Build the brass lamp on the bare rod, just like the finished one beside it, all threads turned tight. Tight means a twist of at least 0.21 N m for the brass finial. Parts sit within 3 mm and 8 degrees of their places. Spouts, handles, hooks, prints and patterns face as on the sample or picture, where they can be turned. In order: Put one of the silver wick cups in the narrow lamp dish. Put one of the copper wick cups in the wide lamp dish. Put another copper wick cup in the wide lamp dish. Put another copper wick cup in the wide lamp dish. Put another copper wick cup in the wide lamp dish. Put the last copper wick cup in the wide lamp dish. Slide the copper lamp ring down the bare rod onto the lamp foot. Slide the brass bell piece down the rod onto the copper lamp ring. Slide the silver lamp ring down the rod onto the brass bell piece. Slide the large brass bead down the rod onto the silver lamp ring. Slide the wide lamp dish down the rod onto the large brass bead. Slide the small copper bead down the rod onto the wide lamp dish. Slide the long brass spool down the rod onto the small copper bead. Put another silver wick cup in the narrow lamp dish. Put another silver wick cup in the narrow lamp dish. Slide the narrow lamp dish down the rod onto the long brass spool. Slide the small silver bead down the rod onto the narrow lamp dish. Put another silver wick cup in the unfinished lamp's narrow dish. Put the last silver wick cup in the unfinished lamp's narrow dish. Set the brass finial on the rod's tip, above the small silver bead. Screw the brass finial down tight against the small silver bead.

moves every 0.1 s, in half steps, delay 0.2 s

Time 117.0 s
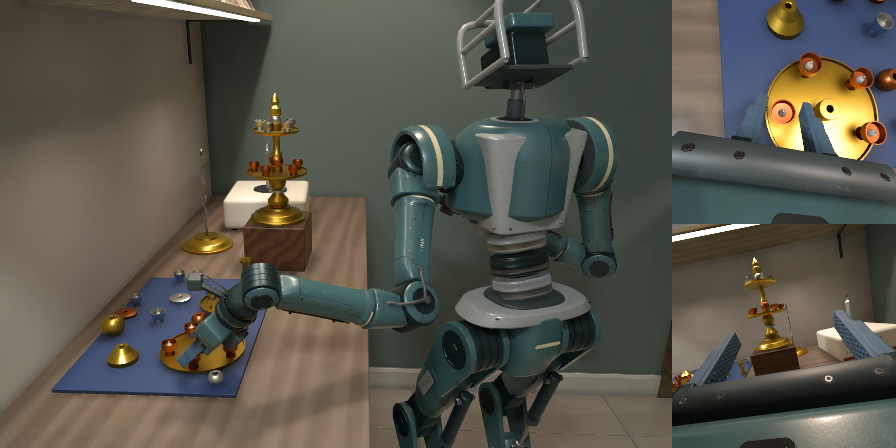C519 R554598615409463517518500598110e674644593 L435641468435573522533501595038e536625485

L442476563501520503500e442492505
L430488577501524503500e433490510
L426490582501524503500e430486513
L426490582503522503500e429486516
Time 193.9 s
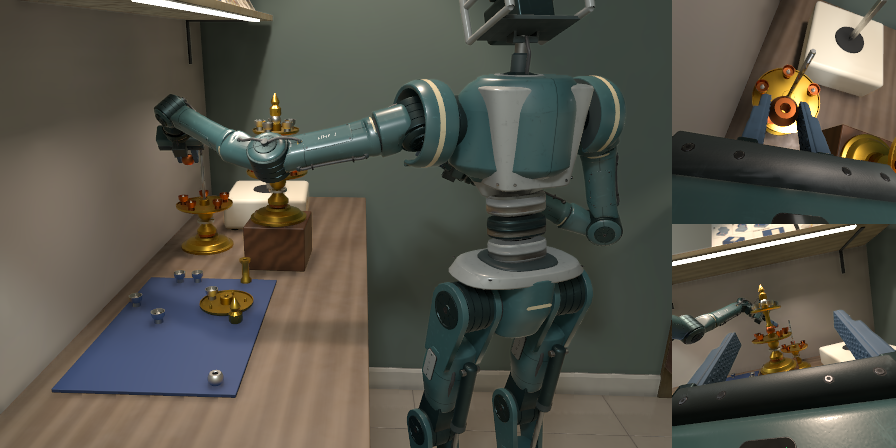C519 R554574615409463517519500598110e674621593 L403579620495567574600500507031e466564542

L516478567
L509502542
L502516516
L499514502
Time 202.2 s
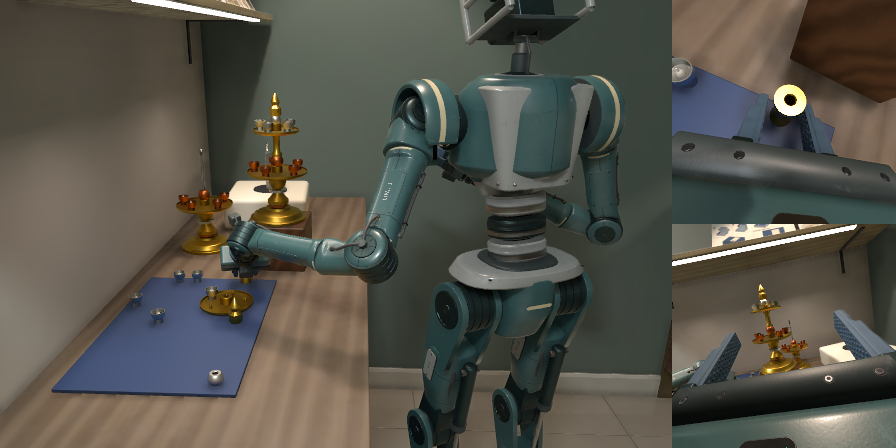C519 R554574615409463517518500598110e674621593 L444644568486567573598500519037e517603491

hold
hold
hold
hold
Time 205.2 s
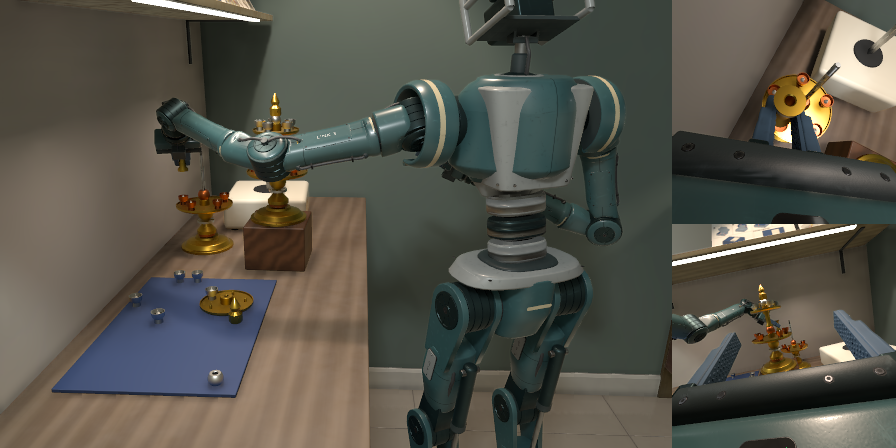C519 R554574615409463517519500598110e674621593 L397582622485568572598499520017e466563545

L535444551
L550474537502498501500
L538502518
L519514508
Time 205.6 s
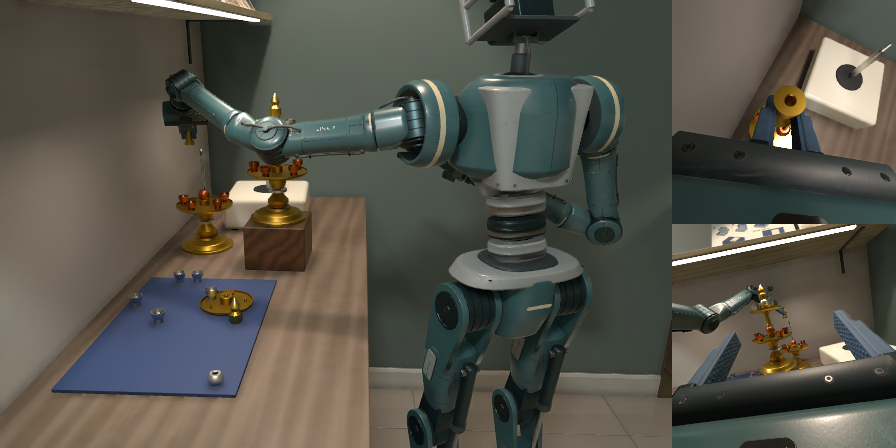C519 R554574615409463517519500598110e674621593 L401569633484567572598500521017e466560552

L504514502
hold
hold
hold
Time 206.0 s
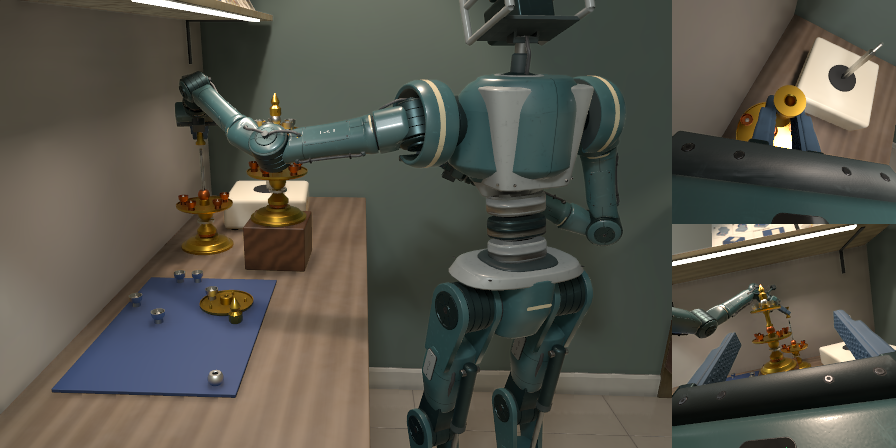C519 R554574615409463517518500598110e674621593 L406571636484567573598499522017e466563549

L500508500
L500516500
L500520500
L500518500
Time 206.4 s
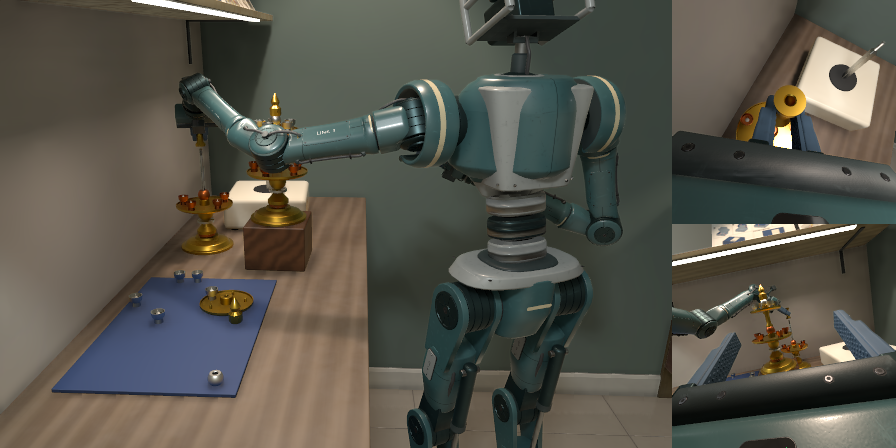C519 R554574615409463517518500598110e674621593 L406573636484567573598499522017e466563548

L502510501
hold
hold
L500502500
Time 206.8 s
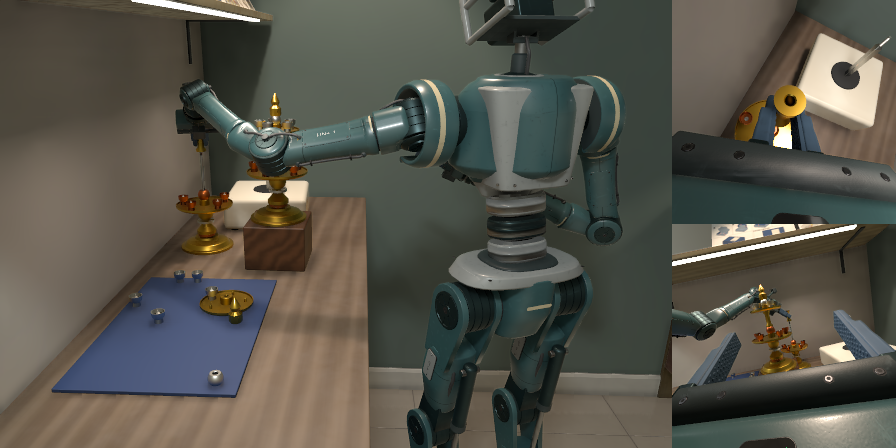C519 R554574615409463517518500598110e674621593 L406576636484567573598500522017e466564547

L498506499
L500512500
L500514500
L500514500
L500512500
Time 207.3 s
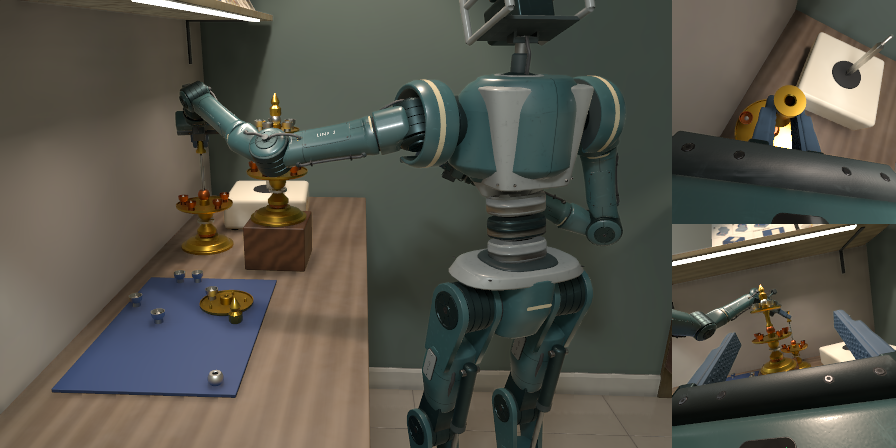C519 R554574615409463517518500598110e674621593 L406577636484567573598499522017e466565547

hold
hold
hold
L500510500
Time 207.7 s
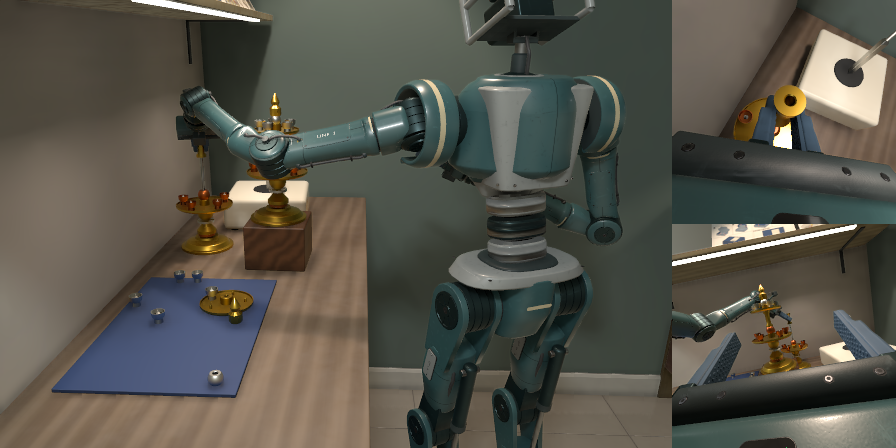C519 R554574615409463517518500598110e674621593 L406580636484567573598500522017e466566547

L500522500
L500544500
L500562500
L500576500
L500574500
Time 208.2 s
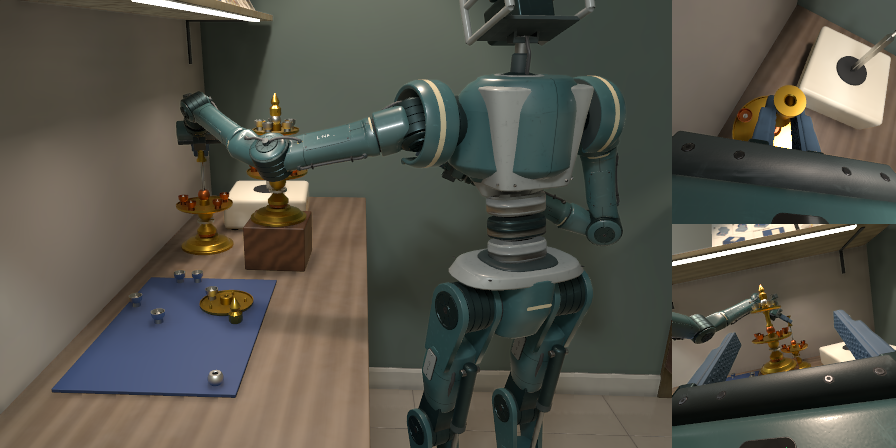C519 R554574615409463517518500598110e674621593 L406584636484567573598499522017e467568546

L500560500
L500540500
L500526500e507516503
L500516500
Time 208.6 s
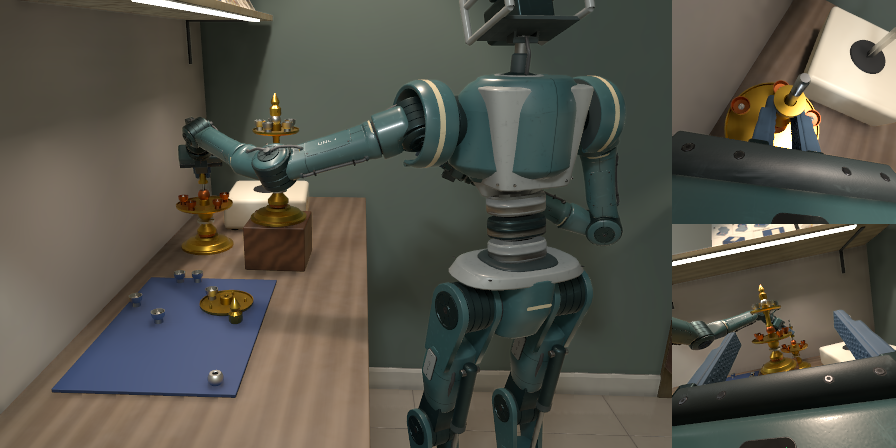C519 R554574615409463517518500598110e674621593 L406600636484567573598499522018e468573544

L501510498
hold
L500502500498500499500
hold
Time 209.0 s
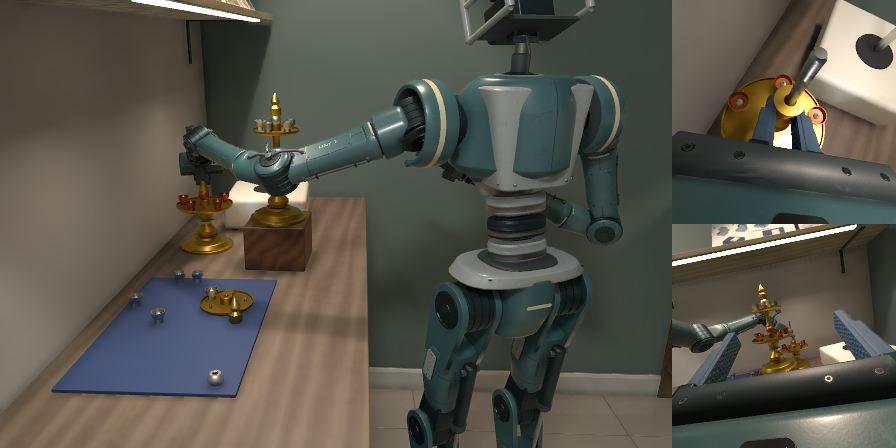C519 R554574615409463517518500598110e674621593 L406604636484566573598500522017e469575545

hold
L500502500500500500520
hold
hold
